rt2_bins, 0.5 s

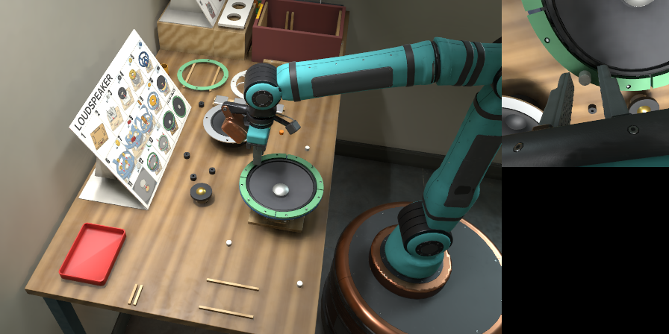R 569 82 932, 0 0 -100, 0 100 0, 28. Base. Camera 448 965 1848, 11 -67 -73, -98 -18 3

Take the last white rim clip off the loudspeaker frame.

0 128 128 131 128 128 128 255 128 128 128
